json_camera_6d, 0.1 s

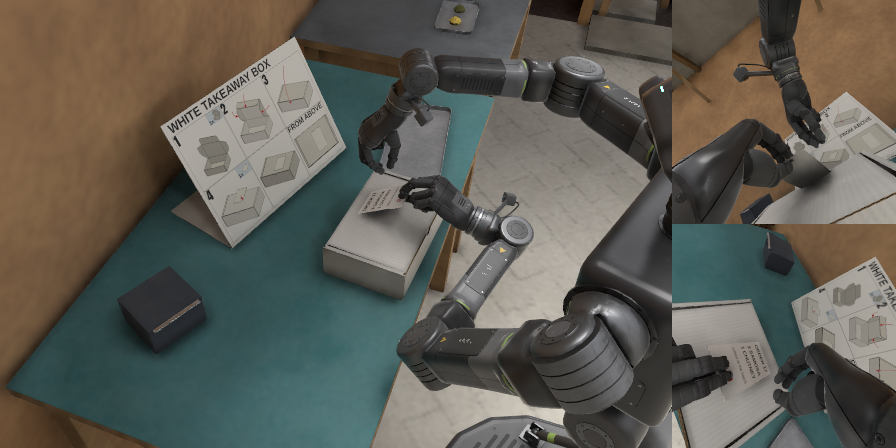R 103 -125 1386, 22 64 73, -96 27 5, 6, tips 15 36 124, 23 57 125, 6 58 125, -10 40 66, -22 39 60. L 146 -58 1335, -82 1 58, 39 76 53, 0, tips 14 -42 124, 23 -53 125, 6 -53 125, -10 -43 56, -22 -42 51. Base. Camera 1065, -1 -69 -72
{"right": {"position": [0.103, -0.125, 1.386], "rotation": [0.164, 0.714, -0.680, -0.961, 0.272, 0.054], "gripper": 0.006, "thumb": [0.015, 0.036, 0.124], "index": [0.023, 0.057, 0.125], "middle": [0.006, 0.058, 0.125], "ring": [-0.010, 0.040, 0.066], "little": [-0.022, 0.039, 0.060]}, "left": {"position": [0.146, -0.058, 1.335], "rotation": [0.430, -0.654, 0.622, 0.385, 0.756, 0.529], "gripper": 0.000, "thumb": [0.014, -0.042, 0.124], "index": [0.023, -0.053, 0.125], "middle": [0.006, -0.053, 0.125], "ring": [-0.010, -0.043, 0.056], "little": [-0.022, -0.042, 0.051]}, "base": [0.000, 0.000, 0.000]}

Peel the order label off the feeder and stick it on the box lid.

{"right": {"position": [0.101, -0.093, 1.376], "rotation": [0.164, 0.713, -0.682, -0.961, 0.273, 0.054], "gripper": 0.006, "thumb": [0.015, 0.036, 0.124], "index": [0.023, 0.057, 0.126], "middle": [0.006, 0.057, 0.125], "ring": [-0.010, 0.040, 0.066], "little": [-0.021, 0.039, 0.060]}, "left": {"position": [0.153, -0.047, 1.342], "rotation": [0.430, -0.654, 0.622, 0.413, 0.755, 0.508], "gripper": 0.000, "thumb": [0.015, -0.053, 0.120], "index": [0.022, -0.048, 0.123], "middle": [0.006, -0.049, 0.123], "ring": [-0.010, -0.042, 0.056], "little": [-0.022, -0.042, 0.051]}, "base": [0.000, 0.000, 0.000]}
